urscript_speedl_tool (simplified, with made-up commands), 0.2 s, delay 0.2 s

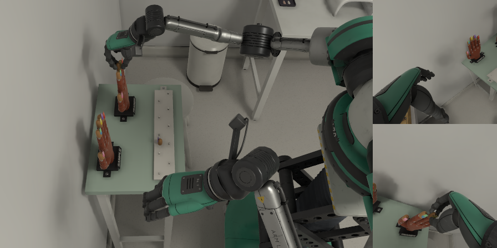R -155 788 771, -4 100 3, -97 -5 22, 7, tips 14 36 124, 24 57 125, 5 58 124, -10 43 56, -22 42 51. L 33 647 264, 0 100 0, 100 0 -5, 96, tips 15 12 123, 21 -106 124, 4 -106 125, -13 -107 122, -28 -104 102. Base. Camera 1023, 6 82 57, 100 -7 0

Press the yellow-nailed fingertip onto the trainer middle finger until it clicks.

right: speedl(in_tool([0.002, 0.000, 0.003, 0.00, 0.00, 0.00]), a=5)
right: rq_move(255)
right: set_thumb([0.000, 0.000, 0.000])
right: set_index([0.000, 0.000, 0.000])
right: set_middle([0.000, 0.000, 0.000])
right: set_ring([0.000, 0.000, 0.000])
right: set_little([0.000, 0.000, 0.000])
left: speedl(in_tool([0.000, 0.000, 0.000, 0.00, 0.00, 0.00]), a=5)
left: rq_move(0)
left: set_thumb([0.000, 0.000, 0.000])
left: set_index([0.000, 0.000, 0.000])
left: set_middle([0.000, 0.000, 0.000])
left: set_ring([0.000, 0.000, 0.000])
left: set_little([0.000, 0.000, 0.000])
set_base([0.000, 0.000, 0.00])
